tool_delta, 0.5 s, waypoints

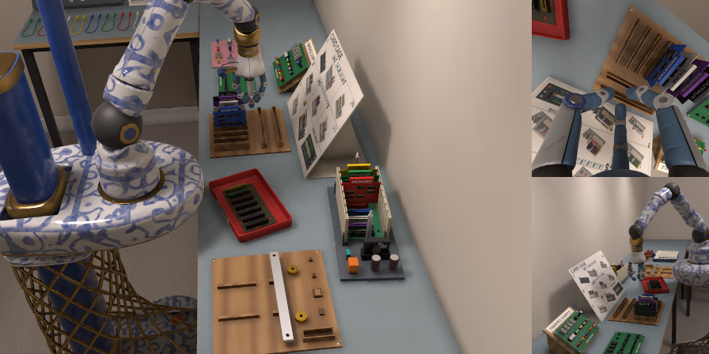R -71 846 1416, 0 100 -3, -7 3 100, 20, tips 0 -18 147, 16 9 147, -15 9 146. Base. Camera 1003, -2 63 78, 100 3 0

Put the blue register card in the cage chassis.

R556571526497500498501t500500499i500500500m500500500
